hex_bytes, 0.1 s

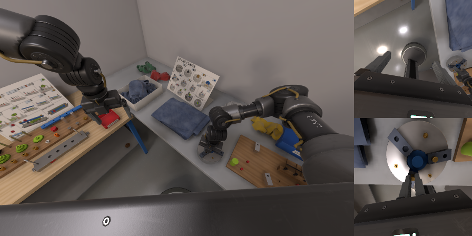R 176 673 262, 0 100 0, 90 0 -44, 11. L -259 391 293, 0 100 0, 96 0 28, 110. Base. Camera 760, 0 80 60, 100 0 0

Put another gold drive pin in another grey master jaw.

800800821800800800FFF800800800800800800000800800800
